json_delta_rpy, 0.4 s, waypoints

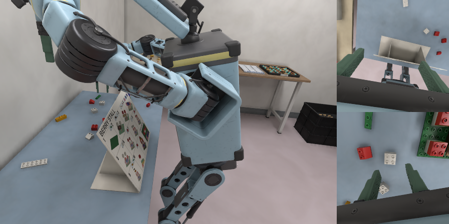R 549 -457 101, 1 0 -100, -94 -34 -1, 50. L 465 180 501, 0 0 -100, 2 -100 0, 110. Base. Camera 126 827 681, -1 -88 -47, -99 -3 9

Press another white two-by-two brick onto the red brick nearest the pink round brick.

{"right": {"position": {"x": 22.1, "y": 106.2, "z": -34.9}, "rotation": {"roll": -0.1, "pitch": 0.1, "yaw": 22.1}}, "left": {"position": {"x": -0.2, "y": -0.2, "z": 0.4}}}
